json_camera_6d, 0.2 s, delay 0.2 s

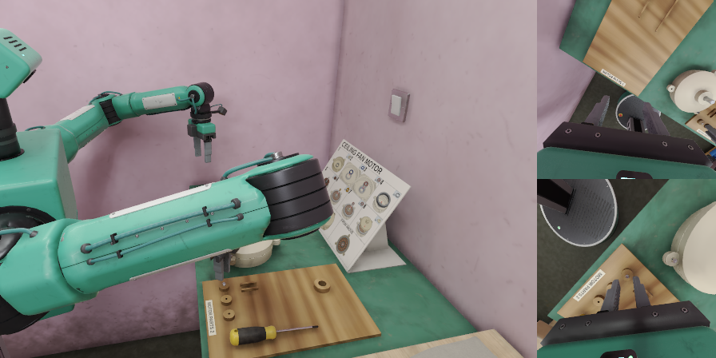R -118 237 892, -3 91 41, 37 -38 85, 24. L -225 -79 1192, -3 91 40, 60 34 -72, 62. Base. Camera 651, 2 -91 -41
{"right": {"position": [-0.118, 0.237, 0.892], "rotation": [-0.929, -0.179, 0.325, 0.370, -0.376, 0.850], "gripper": 0.024}, "left": {"position": [-0.225, -0.079, 1.192], "rotation": [0.797, -0.217, 0.563, 0.603, 0.340, -0.722], "gripper": 0.062}, "base": [0.000, 0.000, 0.000]}

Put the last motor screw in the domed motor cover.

{"right": {"position": [-0.118, 0.260, 0.904], "rotation": [-0.929, -0.179, 0.325, 0.369, -0.375, 0.850], "gripper": 0.024}, "left": {"position": [-0.225, -0.079, 1.192], "rotation": [0.797, -0.217, 0.563, 0.603, 0.342, -0.721], "gripper": 0.062}, "base": [0.000, 0.000, 0.000]}
